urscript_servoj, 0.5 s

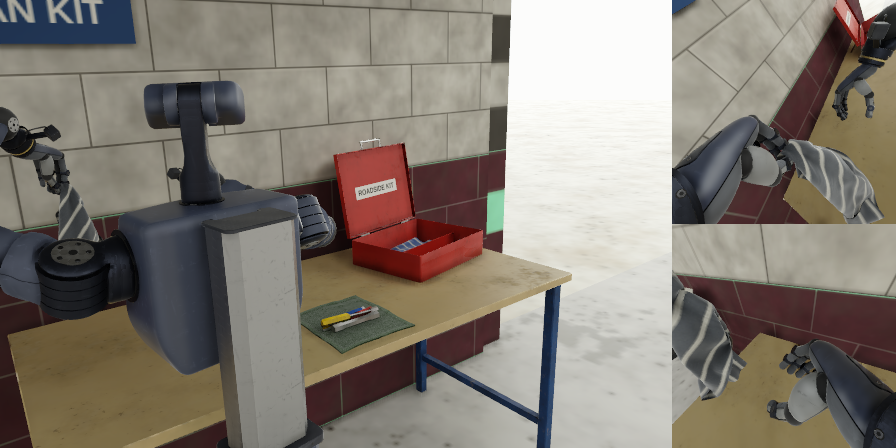R joints 62 45 -46 110 68 -67 64, 568 -99 304, -3 63 -78, 100 4 0, 50, tips 15 15 124, 21 79 126, 4 80 125, -13 80 121, -27 82 109. L joints 114 41 -83 88 103 -63 4, 592 107 474, 17 -14 -98, -67 71 -22, 0, tips 17 -44 122, 21 -59 125, 4 -57 124, -12 -54 122, -28 -55 109. Torso joints 731. Base. Camera -832 429 697, 74 -62 -25, -65 -76 -4
servoj([1.0786, 0.7935, -0.8060, 1.9171, 1.1863, -1.1640, 1.1246]) # right
rq_move(123) # right
set_thumb([0.015, 0.015, 0.124]) # right
set_index([0.021, 0.079, 0.126]) # right
set_middle([0.004, 0.080, 0.125]) # right
set_ring([-0.013, 0.080, 0.121]) # right
set_little([-0.027, 0.082, 0.109]) # right
servoj([1.9841, 0.7211, -1.4516, 1.5333, 1.7986, -1.1048, 0.0720]) # left
rq_move(255) # left
set_thumb([0.017, -0.044, 0.122]) # left
set_index([0.021, -0.059, 0.125]) # left
set_middle([0.004, -0.057, 0.124]) # left
set_ring([-0.012, -0.054, 0.122]) # left
set_little([-0.028, -0.055, 0.109]) # left
set_torso([0.731])
set_base([0.000, 0.000, 0.0000])

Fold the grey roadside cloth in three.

servoj([1.0529, 0.8170, -0.7797, 1.9196, 1.2296, -1.0961, 1.1460]) # right
rq_move(122) # right
servoj([1.9166, 0.6583, -1.3622, 1.3543, 1.9897, -1.2508, -0.3056]) # left
set_thumb([0.019, -0.066, 0.111]) # left
set_index([0.020, -0.043, 0.119]) # left
set_middle([0.004, -0.051, 0.121]) # left
set_little([-0.027, -0.055, 0.109]) # left
set_torso([0.732])
set_base([0.000, 0.000, 0.0003])
